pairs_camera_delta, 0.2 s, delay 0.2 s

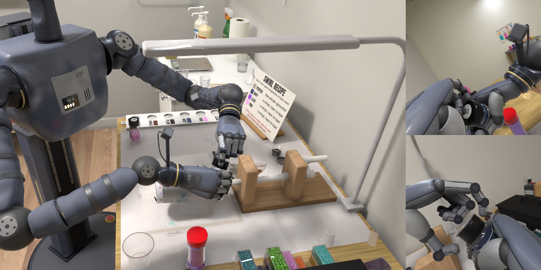R 60 112 926, 59 11 80, 78 17 -60, 0, tips 17 46 119, 22 55 122, 5 46 121, -12 53 122, -26 53 108. L 42 77 891, -17 99 1, -6 -2 100, 37, tips 15 -11 113, 15 -83 114, 6 -44 74, -10 -40 66, -21 -40 58. Base. Camera 811, 3 -83 -56

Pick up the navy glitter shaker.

R: position x=+0 y=+0 z=+0 thumb thumb_x=+1 thumb_y=+21 thumb_z=-10 index index_x=-2 index_y=-15 index_z=-7 middle middle_x=+0 middle_y=-3 middle_z=-2 ring ring_x=+0 ring_y=+0 ring_z=+0 little little_x=+0 little_y=+0 little_z=+0 | L: position x=+1 y=-2 z=+0 rotation rx=+4.0 ry=-20.3 rz=+1.2 grip=+1 thumb thumb_x=+0 thumb_y=+0 thumb_z=+0 index index_x=+0 index_y=+0 index_z=+0 middle middle_x=+0 middle_y=+0 middle_z=+0 ring ring_x=+0 ring_y=+0 ring_z=+0 little little_x=+0 little_y=+0 little_z=+0 | base forward=+0 left=+0 turn_left=+0.0
